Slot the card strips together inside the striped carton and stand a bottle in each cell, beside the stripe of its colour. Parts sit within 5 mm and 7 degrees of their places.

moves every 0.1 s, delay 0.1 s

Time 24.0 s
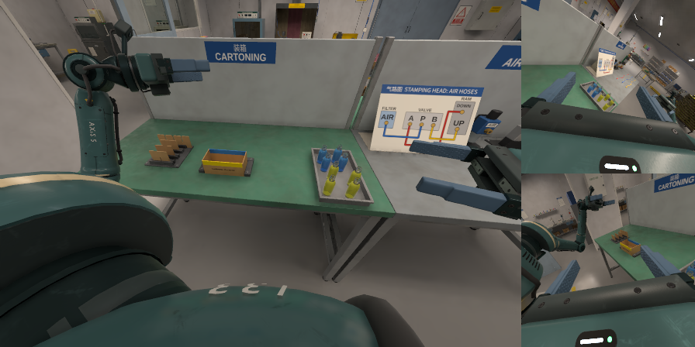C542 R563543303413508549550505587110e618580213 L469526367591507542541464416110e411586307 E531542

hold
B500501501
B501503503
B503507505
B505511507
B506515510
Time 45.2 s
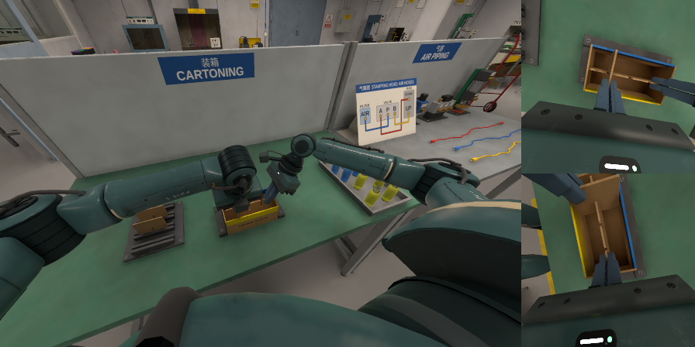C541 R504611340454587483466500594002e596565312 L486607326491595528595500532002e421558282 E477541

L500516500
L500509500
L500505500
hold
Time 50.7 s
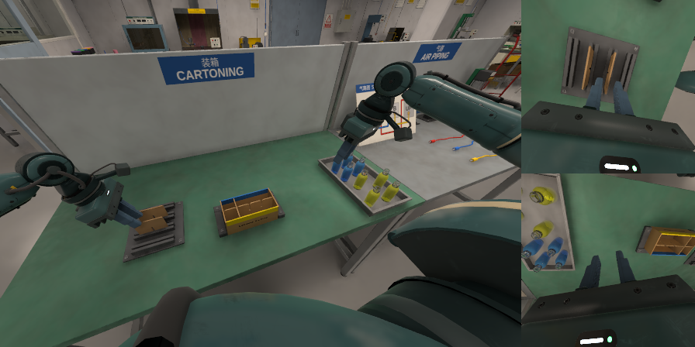C541 R558577350481598508424490436029e619542292 L419607318530595510533500405021e376555241 E477541

L500511500500501500500
L500506500
L500503500
hold
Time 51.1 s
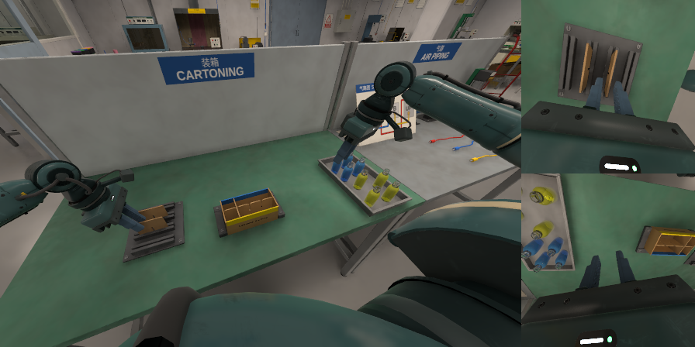C541 R558577350481598508424490436029e619542292 L419610318530595510532500405021e376557241 E477541

hold
L500500500500500500479
hold
hold
hold
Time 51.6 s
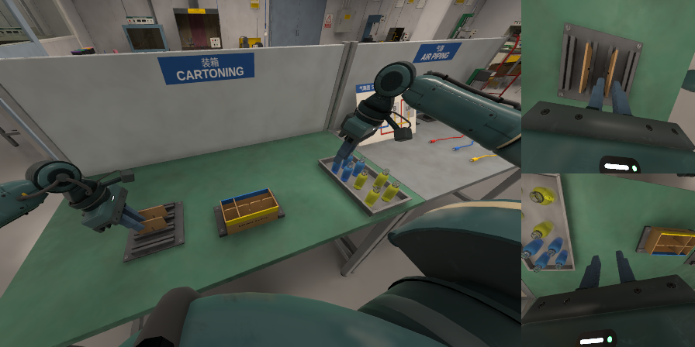C541 R558577350481598508424490436029e619542292 L419610318530595510532500405007e376557241 E477541

hold
hold
hold
hold
R504500500501496499500 L500493500
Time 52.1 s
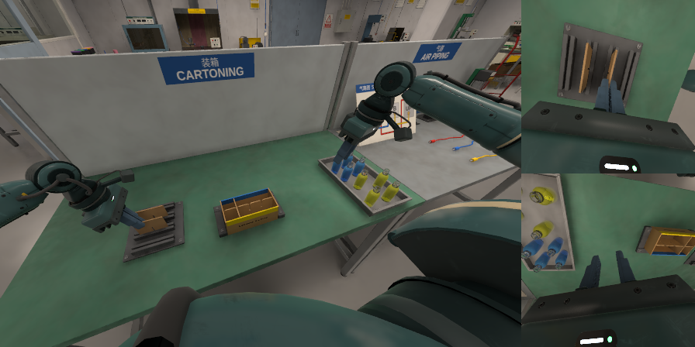C541 R558577350481598508424490436029e619542292 L419610318530595510532500405002e376557241 E477541

R508499501503491498500 L500485500
R510498502504487497500 L500475500500498500500
R510498502505485496500 L501467500500496500500
R510498502505484496500 L505465502500491500500
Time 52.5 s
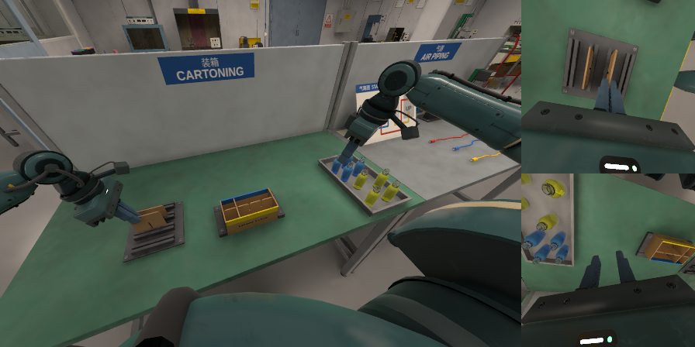C541 R562576351484598510436497423029e620541290 L419600318530595511535500406002e376553241 E477541

R510498502505483495500 L512468503500485499500e499485503
R509499502504483495500 L520476504500482499500
R509499502504483495500 L526483505500482500500
R510498502504483495500 L530489506500483500500
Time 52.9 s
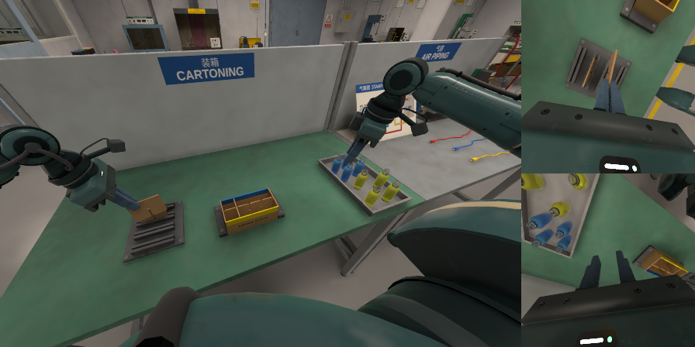C541 R566575351488598513458507410029e621540289 L427589319527595518557500418002e376548244 E477541

R510498502504483495500 L532493507500482500500
R509498502504484495500 L533497506500482500500
R509498502504484494500 L533498506500482500500
R510498502504483494500 L532499506500482500500
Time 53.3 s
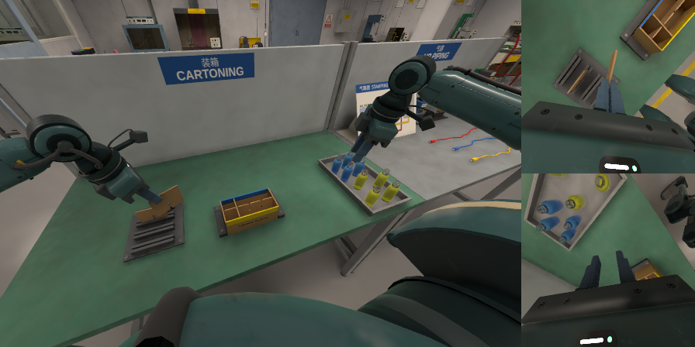C541 R570574352492598517483515403029e622538287 L441587322521595524576500435002e380547252 E477541

R510498502503483494500 L532499506500482500500
R509498502503483494500 L532500506500482500500
R509499502503484494500 L532500506500482500500
R509499502503484494500 L532499505500482500500
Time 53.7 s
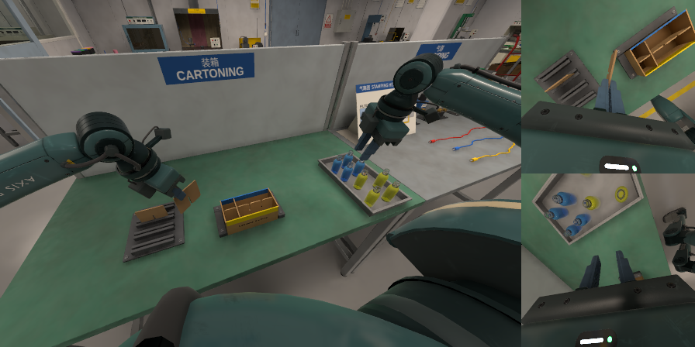C541 R575574353496598520510520403029e623537285 L455587324513595529591500458002e388546262 E477541

R510498502503483494500 L532499505500482500500
R509498502502483493500 L533500505500482500500
R509498502502484493500 L532500506500482499500
R509498502502484493500 L531500506500482499500
